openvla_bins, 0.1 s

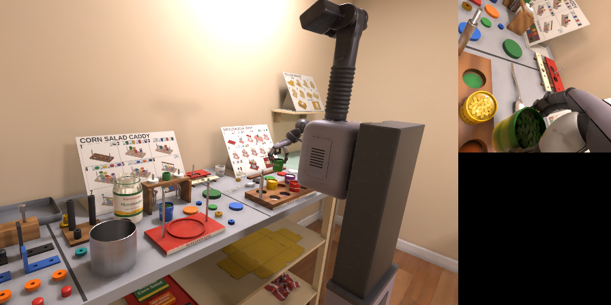R 239 41 1258, -6 97 24, -99 -8 8, 47, tips 13 9 104, 20 69 105, 5 69 105, -8 36 47. Base. Camera 1317, 6 -97 -23

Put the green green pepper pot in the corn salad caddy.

116 128 113 128 126 127 104 128 128 128 128 128 128 128 128 128 128 128 128 128 128 128
